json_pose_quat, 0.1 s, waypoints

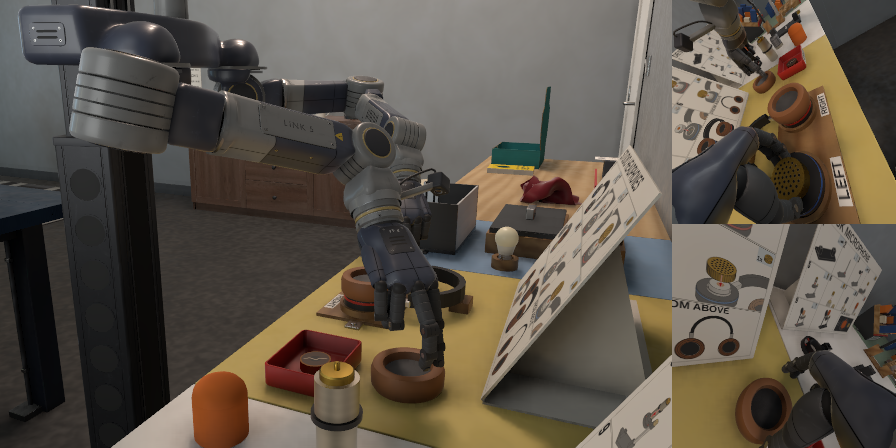R 482 -378 64, 0 0 -100, 51 -86 0, 95, tips 15 -8 124, 24 102 126, 6 102 125, -10 40 66, -21 40 59. L 451 -24 50, 0 0 -100, -13 99 0, 45, tips 15 -17 124, 24 -78 125, 6 -77 125, -10 -42 56, -22 -42 51. Base. Camera 492 -1017 373, -15 96 -26, 99 16 1
{"right": {"position": [0.482, -0.378, 0.064], "rotation": [0.001, 0.965, 0.262, 0.000], "gripper": 0.095, "thumb": [0.015, -0.008, 0.124], "index": [0.024, 0.102, 0.126], "middle": [0.006, 0.102, 0.125], "ring": [-0.010, 0.040, 0.066], "little": [-0.021, 0.040, 0.059]}, "left": {"position": [0.451, -0.024, 0.050], "rotation": [0.000, 0.068, -0.998, -0.001], "gripper": 0.045, "thumb": [0.015, -0.017, 0.124], "index": [0.024, -0.078, 0.125], "middle": [0.006, -0.077, 0.125], "ring": [-0.010, -0.042, 0.056], "little": [-0.022, -0.042, 0.051]}, "base": [0.000, 0.000, 0.000]}

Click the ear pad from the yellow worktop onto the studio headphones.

{"right": {"rotation": [-0.002, 0.965, 0.263, 0.002], "ring": [-0.010, 0.040, 0.065], "little": [-0.022, 0.040, 0.059]}, "left": {"position": [0.450, -0.025, 0.050], "rotation": [-0.001, -0.194, -0.981, 0.000], "gripper": 0.030, "thumb": [0.017, -0.052, 0.114], "index": [0.022, -0.059, 0.122], "middle": [0.006, -0.058, 0.119], "ring": [-0.010, -0.043, 0.056], "little": [-0.021, -0.041, 0.051]}}
